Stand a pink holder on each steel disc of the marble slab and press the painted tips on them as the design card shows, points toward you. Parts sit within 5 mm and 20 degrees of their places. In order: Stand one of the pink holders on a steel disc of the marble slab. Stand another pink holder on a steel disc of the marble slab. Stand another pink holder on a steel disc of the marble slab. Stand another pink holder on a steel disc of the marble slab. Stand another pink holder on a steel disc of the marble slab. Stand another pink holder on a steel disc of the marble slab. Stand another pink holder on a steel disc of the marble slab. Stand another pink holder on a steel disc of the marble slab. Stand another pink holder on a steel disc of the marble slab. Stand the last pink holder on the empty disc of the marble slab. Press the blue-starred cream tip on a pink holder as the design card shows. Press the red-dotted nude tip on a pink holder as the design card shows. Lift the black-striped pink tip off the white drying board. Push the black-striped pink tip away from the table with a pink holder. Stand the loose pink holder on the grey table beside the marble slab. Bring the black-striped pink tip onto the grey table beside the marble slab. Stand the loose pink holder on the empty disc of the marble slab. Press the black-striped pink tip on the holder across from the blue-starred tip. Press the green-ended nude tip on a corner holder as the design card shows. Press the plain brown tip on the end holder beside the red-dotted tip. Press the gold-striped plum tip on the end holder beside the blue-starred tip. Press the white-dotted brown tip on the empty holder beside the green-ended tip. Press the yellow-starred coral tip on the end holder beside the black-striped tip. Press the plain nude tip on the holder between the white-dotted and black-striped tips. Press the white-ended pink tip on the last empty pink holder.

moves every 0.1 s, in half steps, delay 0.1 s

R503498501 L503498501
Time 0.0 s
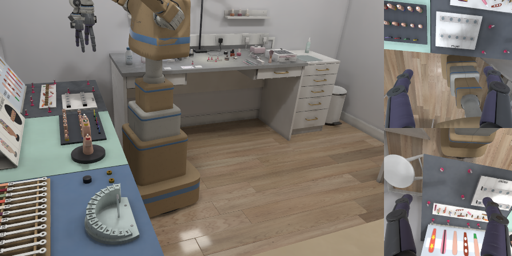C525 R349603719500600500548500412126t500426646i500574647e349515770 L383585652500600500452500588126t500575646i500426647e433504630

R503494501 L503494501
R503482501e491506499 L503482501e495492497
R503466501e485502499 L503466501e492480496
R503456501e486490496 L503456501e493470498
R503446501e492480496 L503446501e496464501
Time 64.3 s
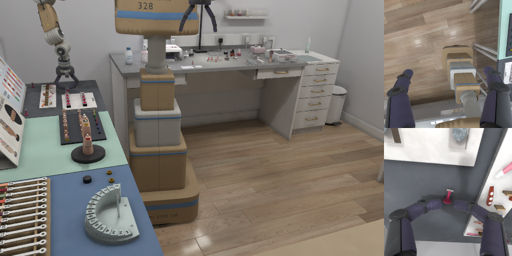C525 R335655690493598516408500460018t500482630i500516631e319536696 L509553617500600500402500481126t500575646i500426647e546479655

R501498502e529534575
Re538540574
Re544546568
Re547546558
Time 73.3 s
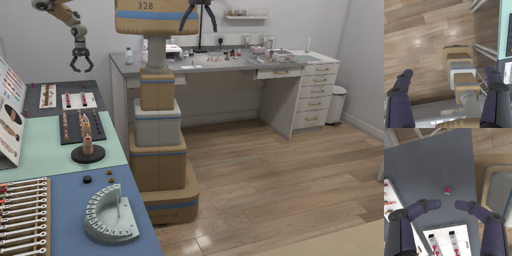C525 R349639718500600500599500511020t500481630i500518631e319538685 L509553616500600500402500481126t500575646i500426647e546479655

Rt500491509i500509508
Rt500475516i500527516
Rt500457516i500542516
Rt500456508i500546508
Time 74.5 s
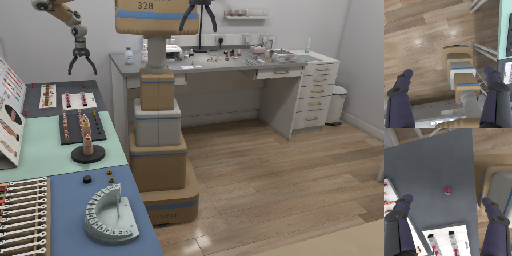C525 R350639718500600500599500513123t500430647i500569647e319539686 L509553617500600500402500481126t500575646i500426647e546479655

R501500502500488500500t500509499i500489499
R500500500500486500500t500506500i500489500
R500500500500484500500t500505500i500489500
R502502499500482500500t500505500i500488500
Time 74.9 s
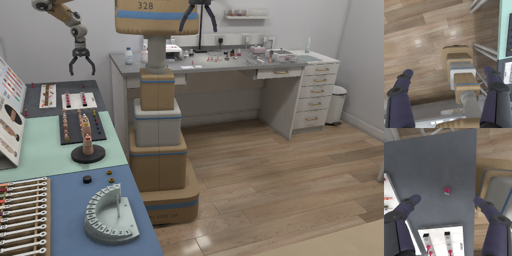C525 R350640717500600500598500522096t500442646i500554647e319539685 L509553617500600500402500481126t500575646i500426647e546479655

R503502501500480500500t500506500i500488500
R501502502500478500500t500508500i500488500
R500502500498476501500t500508500i500488500
R502504499498474501500t500508500i500488500
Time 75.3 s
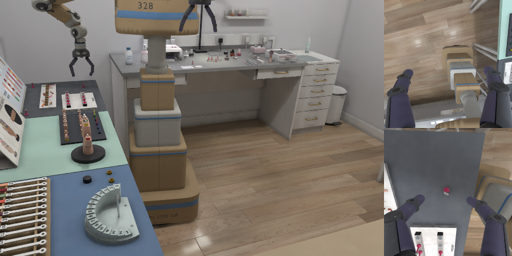C525 R349641717500600500593500537074t500450646i500541647e319539685 L509553617500600500402500481126t500575646i500426647e546479655

R503504501500476500500t500508500i500488500
R503502501500476500500t500508500i500488500
R500502500500474500500t500510500i500488500
R500502500500474500500t500512500i500488500
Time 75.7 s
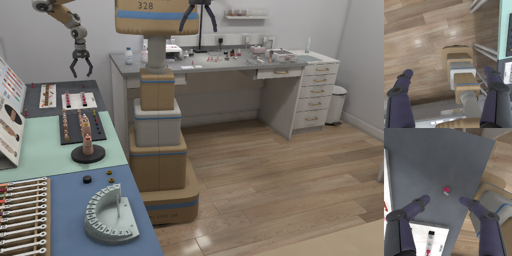C525 R350642717500600500584500554050t500460646i500527647e319540685 L509553617500600500402500481126t500575646i500426647e546479655

R500502500500476500500t500512500i500495500
R502502499500476500500t500512500i500494500
R502504499500474500500t500513500
R503504501500474500500t500503499i500495498
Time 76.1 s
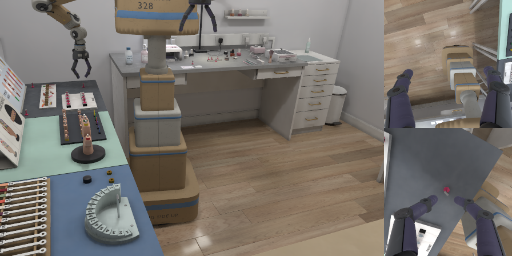C525 R349643716500600500573500568026t500475646i500518647e319540685 L509553617500600500402500481126t500575646i500426647e546479655

R501504502500474500500t500512496i500480492
R501502502501474502500t500504499i500495499
R502502499498476501500t500513496i500486494
R502502499498476501500t500499502i500510504
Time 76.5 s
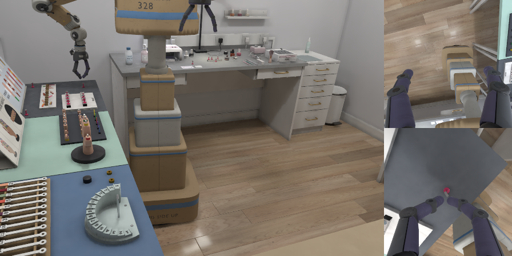C525 R349644716500600500558500581005t500485644i500506643e319540685 L509553617500600500402500481126t500575646i500426647e546479655

R500502500500476500500
R502504499500474500500
R502504499500474500500
R501504502500476500500
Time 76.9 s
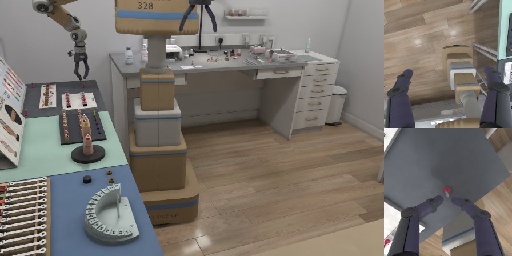C525 R349645715500600500542500591014t500484646i500514646e320541685 L509553617500600500402500481126t500575646i500426647e546479655

R501502502500478500500
R502502499500480500500
R502502499500482500500
R501502502500484500500
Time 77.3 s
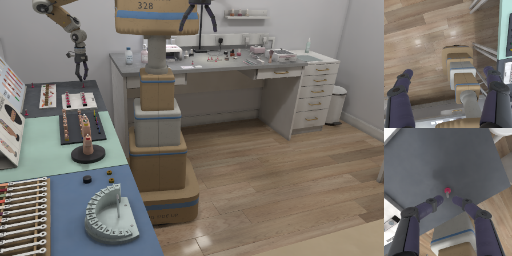C525 R349646715500600500527500596015t500484646i500515646e320542685 L509553617500600500402500481126t500575646i500426647e546479655

R501502502500484500500
R503500501500486500500
R503500501498490501500
R503500501498492501500
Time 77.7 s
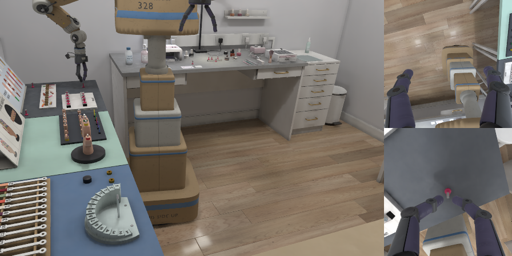C525 R349647715500600500516500599015t500484646i500515646e320542684 L509553617500600500402500481126t500575646i500426647e546479655

R501500502500492500500
R501500502500494500500
R501500502500496500500
hold
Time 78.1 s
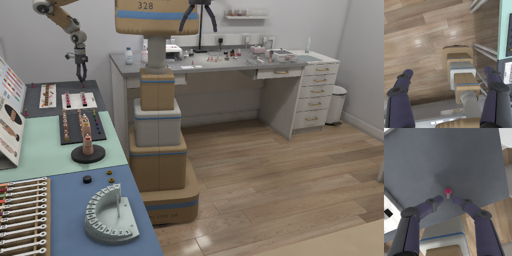C525 R349648715500600500512500599015t500484646i500515646e320542685 L509553617500600500402500481126t500575646i500426647e546479655

hold
hold
R503510501501496502500
R503522501501494502500
R503520501500496500500
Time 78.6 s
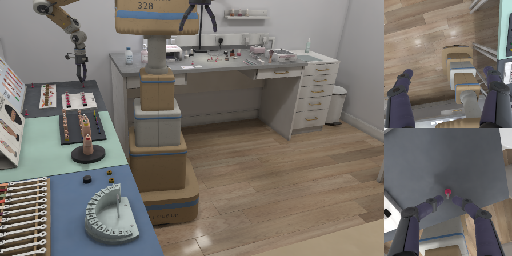C525 R349649715500600500510500600015t500484646i500515646e320543685 L509553617500600500402500481126t500575646i500426647e546479655

R501512502t500505500i500495500
hold
Rt500505500i500495500
Rt500505500i500495500
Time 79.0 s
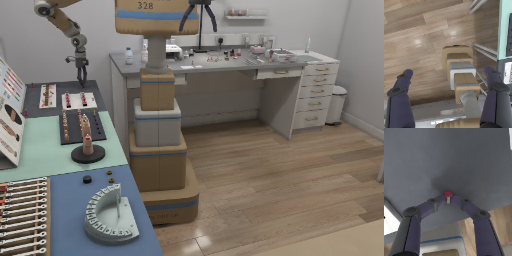C525 R349652715500600500508500600008t500487646i500512647e321545685 L509553617500600500402500481126t500575646i500426647e546479655

Rt500505500i500495500
Rt500501499i500498499
Rt500503498i500493497
Rt500506496i500489494
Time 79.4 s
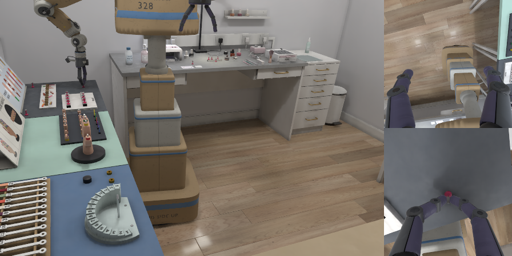C525 R349652715500600500508500600003t500490646i500510647e321545685 L509553617500600500402500481126t500575646i500426647e546479655

R504496499500498500500t500508496i500487494
R508484480500494500500i500489495
R514472455498488501500t500508497i500489495
R526468420498478501500
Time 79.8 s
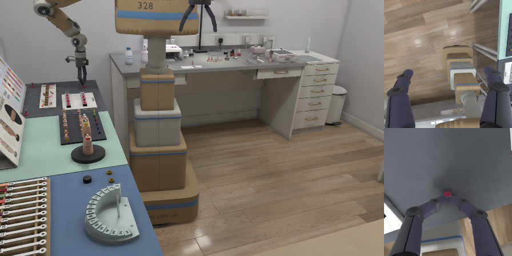C525 R350651713500600500506500600001t500491645i500508646e321544684 L509553617500600500402500481126t500575646i500426647e546479655

R536470393500470500500
R539472379502468499500
R541472377502468499500
R539476384500468500500
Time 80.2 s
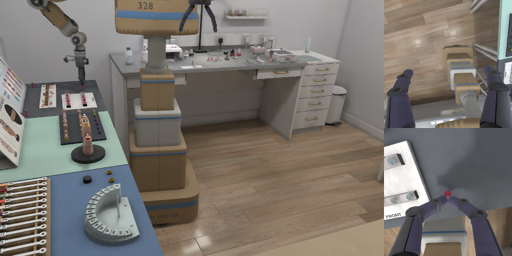C525 R356645692500600500487500599001t500491645i500508646e318534675 L509553616500600500402500481126t500575646i500426647e546479655

R534482394500470500500
R523492418500478500500
R514500447500486500500
R507504477
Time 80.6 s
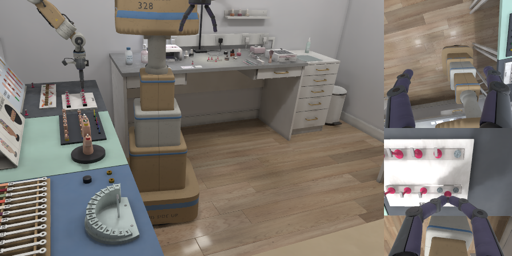C525 R363642669500600499466501594001t500491645i500508646e319533669 L509553616500600500402500481126t500575646i500426647e546479655

R504500492501498502500
hold
R501498504
R501500504
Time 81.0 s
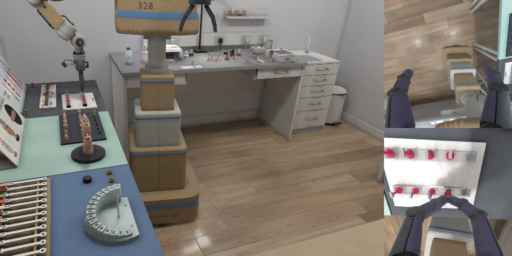C525 R364642665499600500464500593001t500491645i500508646e320534668 L509553617500600500402500481126t500575646i500426647e546478655

R501506504
R499512504
R499512504
R501508504t500506498i500492497
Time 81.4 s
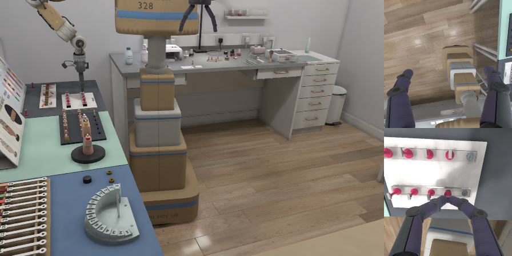C525 R364644665499600500464500593001t500491645i500508646e320536667 L509553616500600500402500481126t500575646i500426647e546479655

Rt500502499i500497499
Rt500499500i500501500
Rt500497500i500503500
Rt500495500i500505500
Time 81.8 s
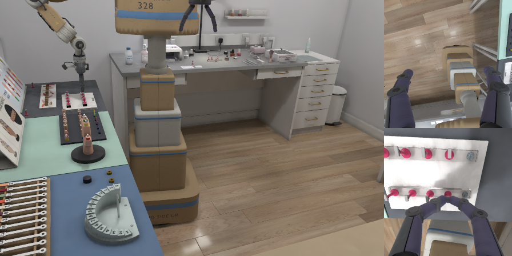C525 R364645666499600500464500593002t500490646i500509646e321536667 L509553616500600500402500481126t500575646i500426647e546479655

Ri500504500
R501498504
Ri500502500
R501492504t500499500
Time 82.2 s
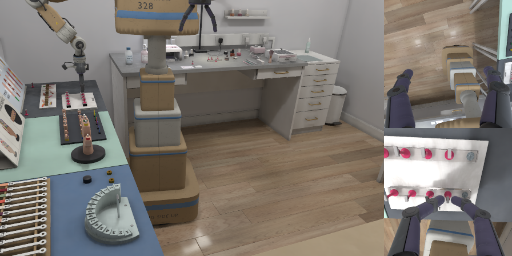C525 R364646666499600500464500593011t500485646i500513646e321537668 L509553616500600500402500481126t500575646i500426647e546479655

R501470502500498500500i500502500
R491452505500496500500
R455460524500486500500t500499500
R417482543500472500500
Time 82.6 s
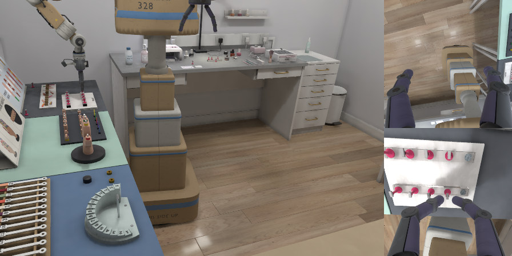C525 R363640666499600500462500593014t500485646i500515646e319532668 L509553616500600500402500481126t500575646i500426647e546479655

R393494553499464498500
R389500552499464498500
R390502550500464500500
R393504551500464500500
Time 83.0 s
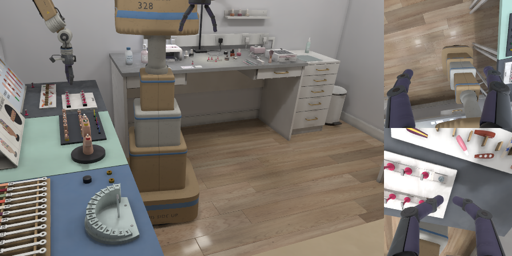C525 R343639676500600500443500582015t500484646i500516646e317517673 L509553617500600500402500481126t500575646i500426647e546479655

R393504551498464501500
R393506551498464501500
R393508553498464501500
R391510553500464500500
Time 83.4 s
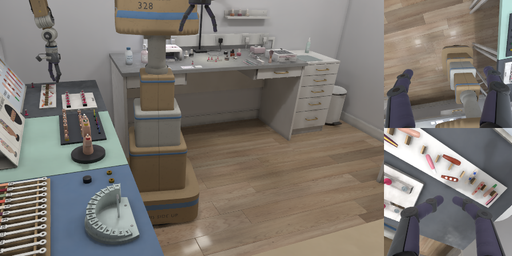C525 R320640686500600500423500564015t500484646i500516646e317516673 L509553616500600500402500481126t500575646i500426647e546479655

R393510551501464502500
R393512551499466503500
R398514549499468503500
R409516543499470503500
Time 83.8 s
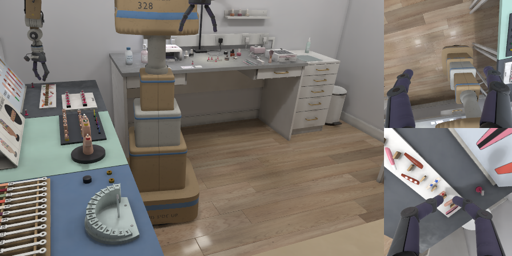C525 R297643697500600500409500542015t500484646i500516646e317525676 L509553616500600500402500481126t500575646i500426647e546479655

R435516532499478503500
R459516522499486503500
R482510510499494503500
R495502504
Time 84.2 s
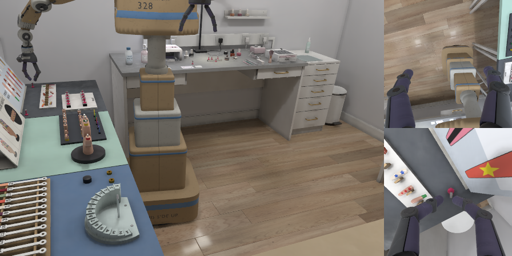C525 R282647704501600500403501525015t500484646i500516646e319541686 L509553617500600500402500481126t500575646i500426647e546479655

hold
hold
R501510502499496503500
R501522502500492500500
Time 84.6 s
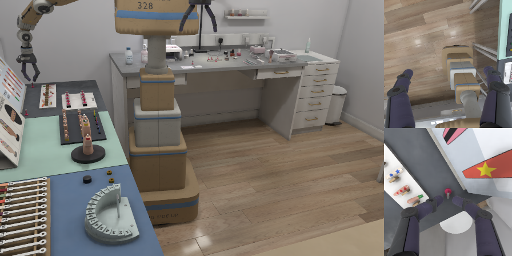C525 R281648705500600500403500524015t500484646i500516646e320542687 L509553616500600500402500481126t500575646i500426647e546479655

R501520504500494500500
R501510504t500504500i500496500
R503502501
Rt500504500
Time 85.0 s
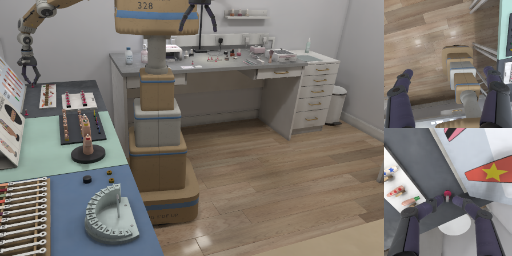C525 R281652705500600500402500520014t500485646i500515646e322547691 L509553617500600500402500481126t500575646i500426647e546479655

Rt500504500i500496500
Rt500504500i500496500
Rt500504500i500496500
Rt500499500i500499500
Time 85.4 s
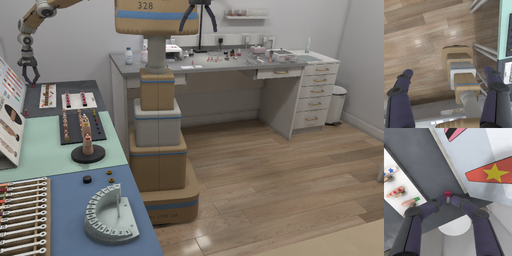C525 R281652705500600500402500521004t500490646i500511646e322547690 L509553616500600500402500481126t500575646i500426647e546479655

Rt500503499i500495498
Rt500506497i500490495
Rt500509496i500488494
R504496499i500489495
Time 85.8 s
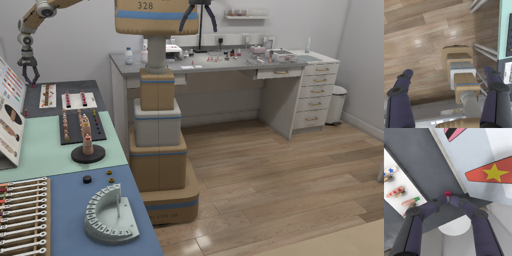C525 R281652705500600500402500521002t500491646i500509646e322546690 L509553617500600500402500481126t500575646i500426647e546479655

R516484492500506500500
R532472483500514500500
R555468469500526500500
R580474456500538500500
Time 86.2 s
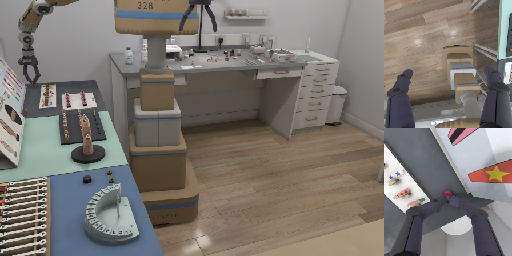C525 R284650703500600500403500525001t500491645i500509646e319541684 L509553617500600500402500481126t500575646i500426647e546479655

R597480448500544500500
R606480445499546498500
R609480442501546497500
R607482441501548497500
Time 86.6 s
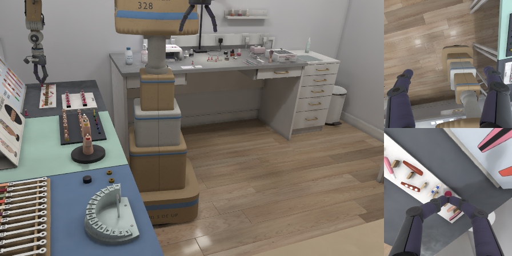C525 R303645692498600499415499553001t500491645i500509646e317523675 L509553616500600500402500481126t500575646i500426647e546479655

R610484438499550498500
R606486439499548498500
R601488443499544498500
R596490447499542498500
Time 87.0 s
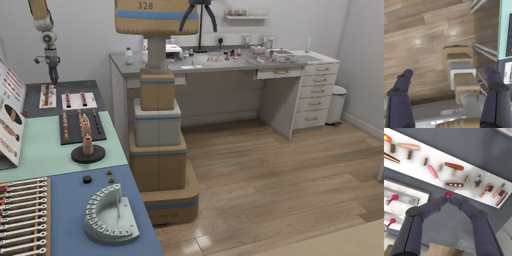C525 R325642678499600500440500580001t500491645i500509646e317516674 L509553616500600500402500481126t500575646i500426647e546479655

R578496457499536498500
R553504469500524500500
R529506486502512499500
R511502496
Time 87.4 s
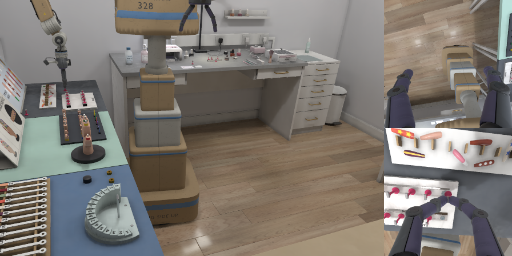C525 R341642668499600499461500592001t500491645i500509646e317520672 L509553616500600500402500481126t500575646i500426647e546479655

R503498503499502498500
hold
hold
hold
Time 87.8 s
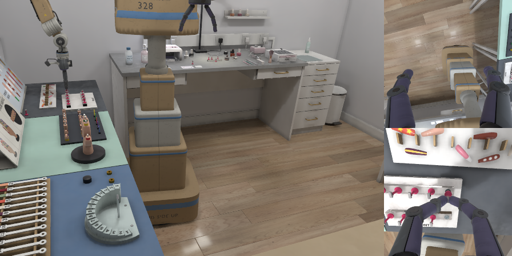C525 R343643667500600500464500593001t500491645i500509646e317521672 L509553617500600500402500481126t500575646i500426647e546479655

R501498502
R501500502
R503506501
R501512502
R501512502501500502500
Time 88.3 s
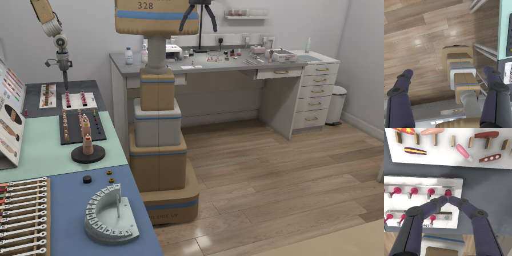C525 R343644667500600500464500593001t500491645i500509646e317522672 L509553616500600500402500481126t500575646i500426647e546479655

R501506504t500505498i500493498
Rt500501500i500498500
Rt500498500i500501500
Rt500496500i500503500
R501500502t500496500i500504500
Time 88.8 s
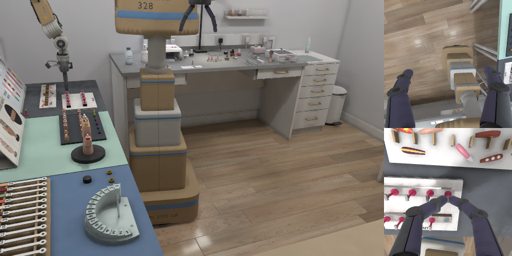C525 R343645668500600500464500593002t500490646i500509646e318524671 L509553616500600500402500481126t500575646i500426647e546479655

Rt500497500
Rt500498500
Rt500498500i500502500
R503488501i500502500
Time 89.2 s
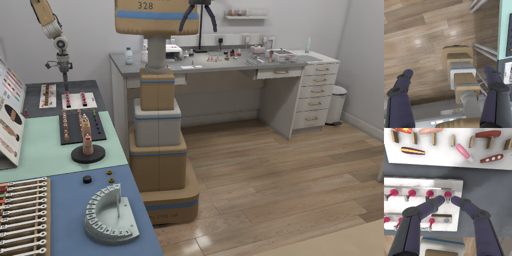C525 R343646667500600500464500593010t500486646i500513646e318524671 L509553616500600500402500481126t500575646i500426647e546479655

R500466500500498500500t500498500
R493454485500492500500
R478472446500474500500
R461494410500456500500i500501500
